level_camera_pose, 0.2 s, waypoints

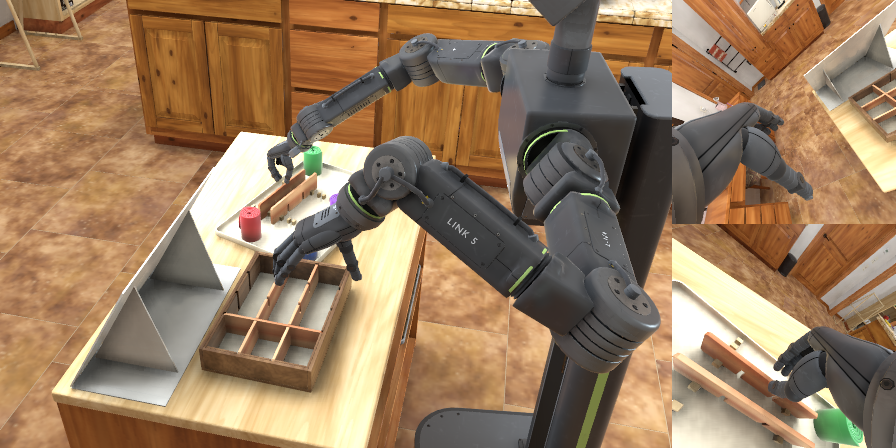R -130 973 1598, 0 100 0, -86 0 52, 13, tips 12 21 105, 18 46 105, 4 47 105, -8 34 55, -18 33 50. L -15 617 770, 0 100 -1, 100 0 -9, 81, tips 13 10 103, 18 -89 104, 3 -90 105, -11 -90 102, -24 -88 86. Base. Camera 1809, 1 57 82, 100 -1 0
R468743649500600500414500552013t500500500i500500500m500500500r500500500l500500500 L496654443500600499600500491081t500500500i500500500m500500500r500500500l500500500 B500500500

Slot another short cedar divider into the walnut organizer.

R467749649500600500414500552013t500501500i500501500l500500499
